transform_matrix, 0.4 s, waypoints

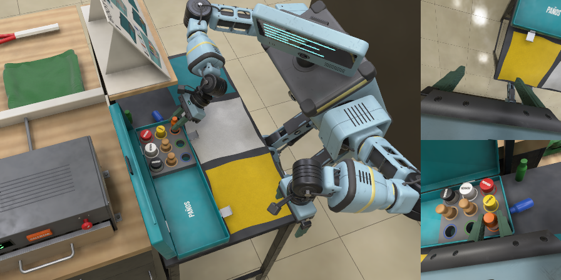R 582 -68 74, 71 2 -71, 3 -100 0, 26. L 406 439 229, 0 0 -100, 0 -100 0, 110. Base. Camera 819 783 1278, -23 -51 -83, -94 35 5
right matrix: 0.706 0.027 0.707 0.582 0.021 -1.000 0.017 -0.068 0.708 0.003 -0.707 0.074; gripper: 0.026
left matrix: 1.000 0.000 0.000 0.406 0.000 -1.000 0.000 0.439 0.000 0.000 -1.000 0.229; gripper: 0.110
base: 0.000 0.000 0.000

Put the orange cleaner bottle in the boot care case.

right matrix: 0.703 0.023 0.711 0.582 0.016 -1.000 0.016 -0.067 0.711 0.000 -0.703 0.070; gripper: 0.020
left matrix: 1.000 0.000 0.000 0.406 0.000 -1.000 0.001 0.439 0.000 -0.001 -1.000 0.229
base: 0.000 -0.001 0.001
